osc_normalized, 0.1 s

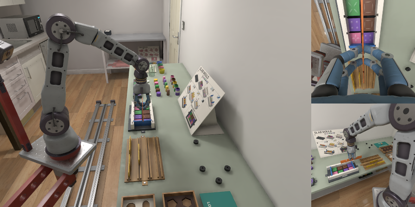R 625 -322 141, -1 0 -100, 44 -90 0, 0, tips 19 -7 146, 18 7 146, -18 7 146, -18 -7 146. Base. Camera -228 -739 708, 80 32 -50, 36 -93 -1

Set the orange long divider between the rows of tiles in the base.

[0.123, 0.068, -0.043, 0.000, 0.000, 0.000, 1.00, 0.000, 0.000, 0.000, 0.000, 0.000, 0.000, 0.000, 0.000, 0.000, 0.000, 0.000, 0.000, 0.000, 0.000, 0.000]
